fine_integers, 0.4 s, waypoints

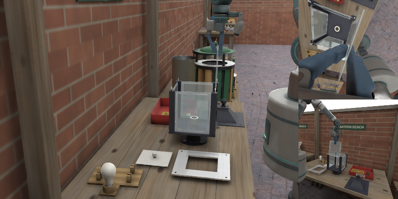R 410 -276 444, 0 5 -100, -99 -14 -1, 3. Base. Camera 169 1271 684, 34 -90 -29, -94 -35 -1
41022,-27568,44416,-23387,20347,525,302,0,0,0

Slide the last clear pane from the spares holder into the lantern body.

40966,-27030,43587,-23543,20498,7,0,-1,11,1
